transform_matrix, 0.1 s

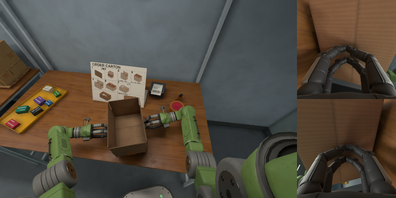R 479 -65 118, 3 97 -26, 10 -26 -96, 0, tips 18 -4 145, 18 5 145, -18 4 145, -18 -5 145. L 477 149 118, 3 -97 -26, -10 -26 96, 0, tips 18 3 144, 18 -6 146, -18 -4 146, -18 5 145. Base. Camera 109 -14 805, 63 -12 -77, -18 -98 0
right matrix: 0.995 0.095 0.026 0.479 0.000 -0.259 0.966 -0.065 0.098 -0.961 -0.258 0.118; gripper: 0.000; thumb: 0.018 -0.004 0.145; index: 0.018 0.005 0.145; middle: -0.018 0.004 0.145; ring: -0.018 -0.005 0.145
left matrix: 0.995 -0.099 0.025 0.477 -0.001 -0.258 -0.966 0.149 0.103 0.961 -0.257 0.118; gripper: 0.000; thumb: 0.018 0.003 0.144; index: 0.018 -0.006 0.146; middle: -0.018 -0.004 0.146; ring: -0.018 0.005 0.145
base: 0.000 0.000 0.000

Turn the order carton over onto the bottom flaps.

right matrix: 1.000 0.005 0.001 0.479 0.001 -0.277 0.961 -0.064 0.005 -0.961 -0.277 0.098; thumb: 0.018 0.021 0.129; index: 0.018 -0.033 0.119; middle: -0.018 -0.032 0.119; ring: -0.018 0.032 0.119
left matrix: 1.000 0.001 -0.003 0.478 -0.002 -0.276 -0.961 0.146 -0.002 0.961 -0.276 0.098; thumb: 0.018 -0.021 0.129; index: 0.018 0.032 0.119; middle: -0.018 0.033 0.118; ring: -0.018 -0.030 0.119
